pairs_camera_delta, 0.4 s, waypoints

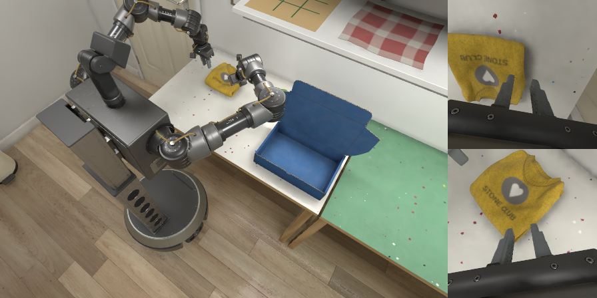R 64 -358 1328, -17 -3 98, 91 -40 15, 29. L -94 -467 1384, 14 46 88, -73 -55 41, 29. Base. Camera 1060, -1 -51 -86

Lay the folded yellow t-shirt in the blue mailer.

R: position x=-16 y=+11 z=-4 rotation rx=+1.0 ry=+0.8 rz=-8.2 | L: position x=+3 y=+28 z=-7 rotation rx=+6.9 ry=+5.9 rz=+27.0 | base forward=+0 left=+0 turn_left=+0.0
